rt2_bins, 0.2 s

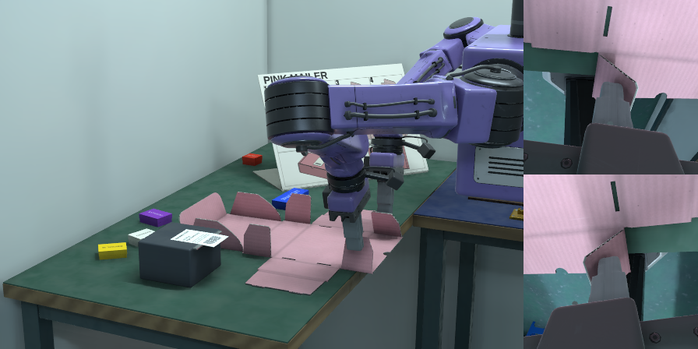R 325 -135 54, -5 23 -97, -2 -97 -23, 0. L 328 61 55, -6 -23 -97, -2 -97 23, 0. Base. Camera -125 1537 632, 38 -88 -28, -92 -40 -1

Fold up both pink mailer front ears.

0 128 136 120 132 128 128 255 127 120 120 123 128 128 255 128 128 128
